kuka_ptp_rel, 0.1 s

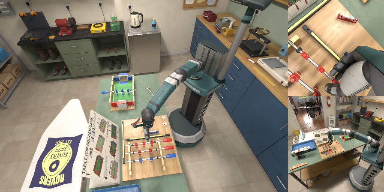R joints -17 65 39 76 134, 734 224 125, 27 53 -80, -37 -71 -60, 18, tips 15 30 124, 21 63 126, 4 64 125. Torso joints 680. Base. Camera 975 611 1053, -35 -58 -74, -83 56 -4

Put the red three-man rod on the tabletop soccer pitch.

PTP_REL {A1 0.04, A2 0.21, A3 0.30, A4 -0.49, A5 -0.04}
GRIP(19.1)
